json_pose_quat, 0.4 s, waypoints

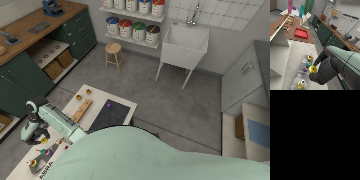R 423 443 200, -16 -5 -99, -28 96 -1, 15, tips 20 33 149, 21 82 150, 8 53 80, -13 51 71. Base. Camera 97 -22 953, 53 -18 -83, -32 -95 0
{"arm": {"position": [0.423, 0.443, 0.200], "rotation": [0.082, 0.139, -0.987, 0.014], "gripper": 0.015, "thumb": [0.020, 0.033, 0.149], "index": [0.021, 0.082, 0.150], "middle": [0.008, 0.053, 0.080], "ring": [-0.013, 0.051, 0.071]}, "base": [0.000, 0.000, 0.000]}

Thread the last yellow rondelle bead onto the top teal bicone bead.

{"arm": {"position": [0.419, 0.488, 0.205], "rotation": [0.079, 0.193, -0.978, 0.015], "gripper": 0.000, "thumb": [0.020, 0.039, 0.148], "index": [0.021, 0.077, 0.149]}}
